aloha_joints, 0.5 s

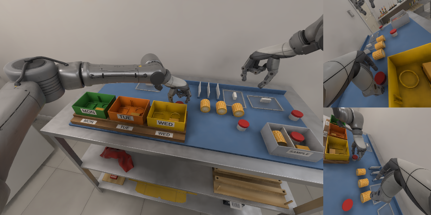R joints 52 85 -28 121 93 -71 16, 584 -336 215, 0 0 -100, 82 57 0, 27, tips 14 21 134, 16 81 135, 7 47 80, -11 43 71. L joints 85 36 -79 95 91 -41 -2, 655 -90 53, 2 -8 -100, -22 97 -9, 34, tips 13 -16 134, 16 -86 135, 7 -47 81, -11 -44 72. Torso joints 631. Base. Head 0 42. Camera 140 -2 487, 74 0 -67, 0 -100 0
[1.482, 0.629, -1.378, 1.664, 1.591, -0.715, -0.033, 0.33, 0.013, -0.016, 0.134, 0.016, -0.086, 0.135, 0.007, -0.047, 0.081, -0.011, -0.044, 0.072, 0.911, 1.482, -0.482, 2.113, 1.632, -1.236, 0.286, 0.26, 0.014, 0.021, 0.134, 0.016, 0.081, 0.135, 0.007, 0.047, 0.080, -0.011, 0.043, 0.071, 0.631, 0.000, 0.000, 0.000, -0.002, 0.732]

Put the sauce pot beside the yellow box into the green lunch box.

[1.474, 0.627, -1.382, 1.664, 1.580, -0.709, -0.031, 0.26, 0.014, -0.022, 0.134, 0.016, -0.081, 0.135, 0.007, -0.046, 0.080, -0.011, -0.044, 0.072, 0.910, 1.482, -0.482, 2.114, 1.632, -1.236, 0.286, 0.26, 0.013, 0.020, 0.134, 0.016, 0.080, 0.135, 0.007, 0.047, 0.080, -0.011, 0.043, 0.071, 0.631, 0.000, 0.000, 0.000, -0.001, 0.732]
